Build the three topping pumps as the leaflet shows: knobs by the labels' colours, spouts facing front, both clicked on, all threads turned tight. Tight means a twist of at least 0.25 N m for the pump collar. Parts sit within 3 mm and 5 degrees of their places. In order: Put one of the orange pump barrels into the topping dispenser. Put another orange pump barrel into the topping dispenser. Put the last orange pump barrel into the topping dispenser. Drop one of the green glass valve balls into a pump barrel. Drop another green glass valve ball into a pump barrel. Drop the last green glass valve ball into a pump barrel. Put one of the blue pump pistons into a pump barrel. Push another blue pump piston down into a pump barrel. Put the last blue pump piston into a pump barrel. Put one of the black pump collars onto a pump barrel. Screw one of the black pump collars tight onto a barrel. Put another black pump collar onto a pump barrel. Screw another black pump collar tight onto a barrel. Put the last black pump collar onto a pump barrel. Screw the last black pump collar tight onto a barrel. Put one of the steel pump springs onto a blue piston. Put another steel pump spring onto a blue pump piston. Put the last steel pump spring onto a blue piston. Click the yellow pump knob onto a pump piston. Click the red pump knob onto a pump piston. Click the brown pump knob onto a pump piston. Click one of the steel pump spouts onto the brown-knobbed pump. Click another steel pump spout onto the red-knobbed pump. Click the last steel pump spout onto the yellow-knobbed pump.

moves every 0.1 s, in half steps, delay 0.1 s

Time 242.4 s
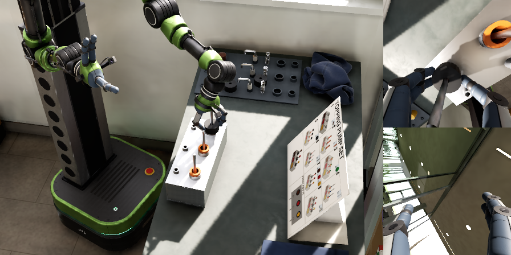C546 R431729534543431442459428556126t500425646i512574647m488574647e355795639 L504852598513599502403513478045t500532645i512470646m488469646e463775667

L500498510502652501500
L500498510502652501500
L502498510502652501500
L504498509504654499500
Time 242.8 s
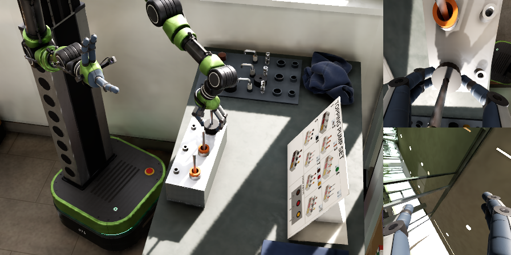C546 R431729534543431442459428556126t500425646i512574647m488574647e355795639 L504852598511599493413513548045t500532645i512470646m488469646e465770662

L504498509504654499500
L506498507501654498500
L506498507501652498500
L505498505501652498500
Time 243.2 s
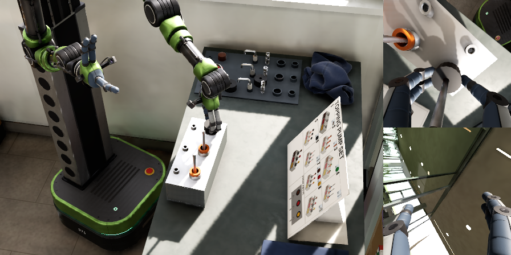C546 R431729534543431442459428556126t500425646i512574647m488574647e355795639 L504852598502599487478513597045t500532645i512470646m488469646e463769659

L507498504501652498500
L507498502501652498500
L504498501501652498500
L504498499499652496500
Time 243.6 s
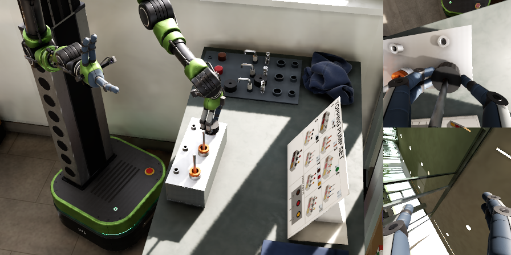C546 R431729534543431443459428556126t500425646i512574647m488574647e355795639 L505852599491599490565513575045t500531645i512469646m488468646e455777665

L504498499500652498500
L502498500500652498500
L501498498500652498500
L500498498498650499500
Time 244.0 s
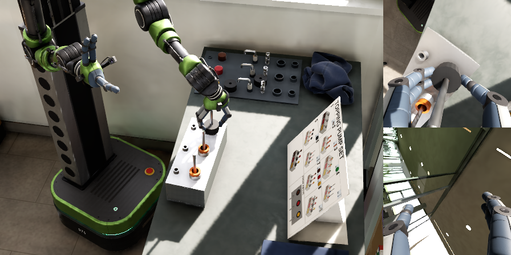C546 R431729534543431443459428556126t500425646i512574647m488574647e355795639 L505852598486599499598514513045t500531645i512469647m488468646e452782671

L500498498498640499500
L500498500497622497500
L500498500497584497500
L500496500498548499500
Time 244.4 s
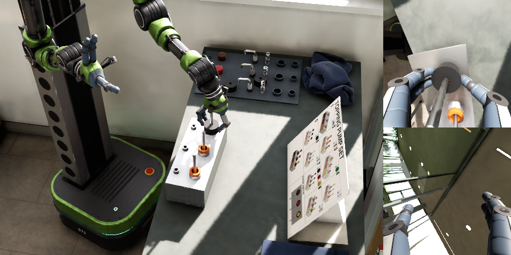C546 R431729534543431443459428556126t500425646i512574647m488574647e355795639 L505852598489599508579513440045t500531645i512469646m488468646e451785677

hold
L500496502
hold
hold
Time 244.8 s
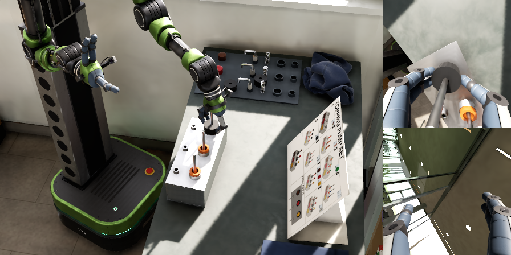C546 R431729534543431442459428556126t500425646i512574647m488574647e355795639 L505852598492599510565512425045t500531645i512469646m488468646e451786678

Lt500487497i500511498m500510498
L499494502t500495499i500504499m500504499
Lt500501500i500499500m500499500
L499494502500494500500t500502500i500498500m500498500
L499494502500466500500t500503500i500497500m500497500
L499498504500430500500t500504500i500496500m500496500
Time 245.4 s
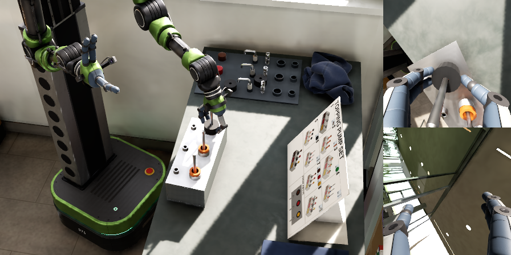C546 R431729534543431442459428556126t500425646i512574647m488574647e355795639 L505852598492599509566512426050t500534645i512467647m488466646e451786678

L499500506500394500500m500497500
L501500506500370498500
L501498504500358498500i500498500
L501498504500350498500t500501500
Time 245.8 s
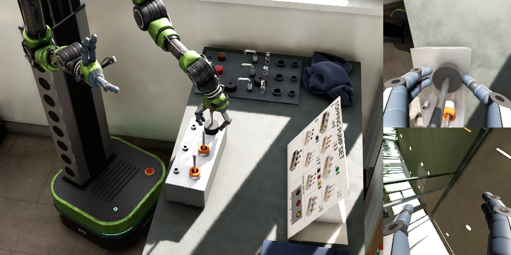C546 R431729534543431442459428556126t500425646i512574647m488574647e355795639 L505852599487599504595513472056t500537645i512464647m488463646e451785676

L501498504500348498500
L501498504501348498500
L501496504501348498500t500501501
L499496504502348500500
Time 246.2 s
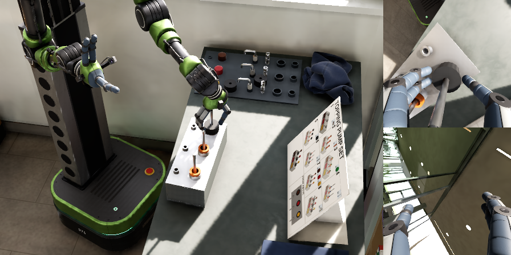C546 R431729534543431442459428556126t500425646i512574647m488574647e355795639 L505852599489599493585513551057t500538645i512463647m488463646e453780669

L497496505502348500500
L498496507502348500500
L497496505502348500500
L497496505502350501500
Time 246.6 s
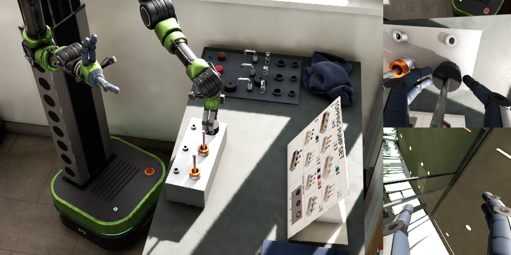C546 R431729534543431442459428556126t500425646i512574647m488574647e355795639 L504852598499599487508513599058t500538646i512463647m488463646e460772660

L497498505502350501500
L495498505502348501500
L495498503500348502500
L497498503500348502500
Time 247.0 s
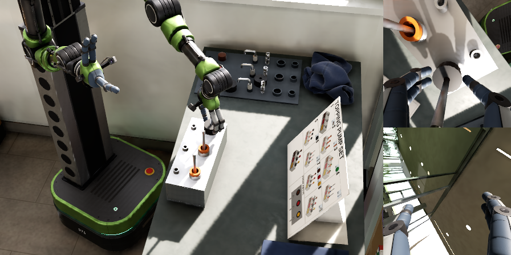C546 R431729534543431442459428556126t500425646i512574647m488574647e355795639 L504852598508599490441513579058t500538646i512463647m488463646e464768659

L496498501500348502500
L496496501500348502500
L496496501499348502500
L498498500499348502500
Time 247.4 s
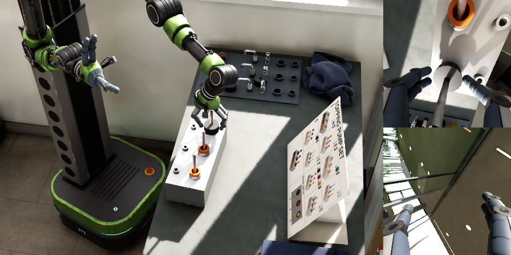C546 R431729534543431443459428556126t500425646i512574647m488574647e355795639 L504852598513599499401513509058t500538646i512463647m488463646e465772664

L498498500499348502500
L498498500499348502500
L498498500498348500500
L500498500498348500500
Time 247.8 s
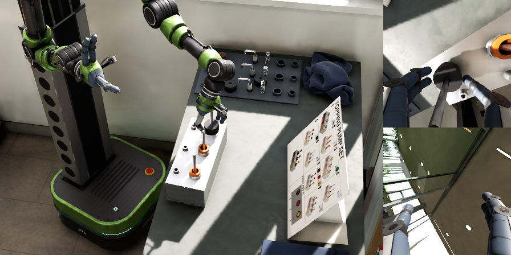C546 R431729534543431443459428556126t500425646i512574647m488574647e355795639 L504852598509599509427513433058t500538646i512463647m488463646e460779672

L500498500498348500500
L500498500498350500500
L500498500498362499500
L501498498496380499500
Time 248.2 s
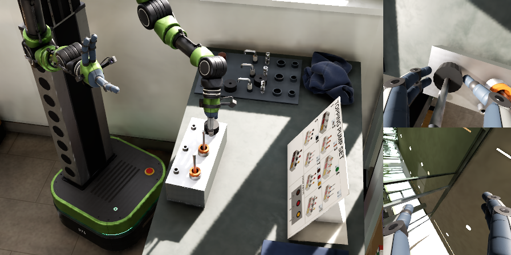C546 R431729534543431443459428556126t500425646i512574647m488574647e355795639 L505852598500599514500514401058t500538646i512463647m488463646e455784677

L500498498496416499500
hold
hold
hold
